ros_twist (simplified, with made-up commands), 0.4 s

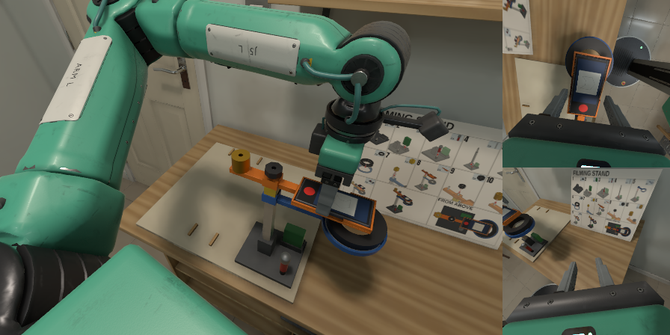R 442 -292 273, 56 56 -62, 70 -71 -1, 36. L 421 90 298, 1 0 -100, -99 -13 -1, 71. Base. Head 34 42. Camera 123 46 600, 61 42 -68, 56 -83 0

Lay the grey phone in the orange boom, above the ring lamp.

right_twist: {linear: {x: 0.000, y: -0.001, z: 0.000}, angular: {x: 0.00, y: 0.00, z: 0.00}}
right_gripper: {position: 0.036}
left_twist: {linear: {x: -0.057, y: 0.059, z: 0.118}, angular: {x: 0.00, y: 0.00, z: 0.00}}
left_gripper: {position: 0.090}
cmd_vel: {linear: {x: 0.000, y: 0.000}, angular: {z: 0.000}}
head: {pan: 0.00, tilt: 0.00}
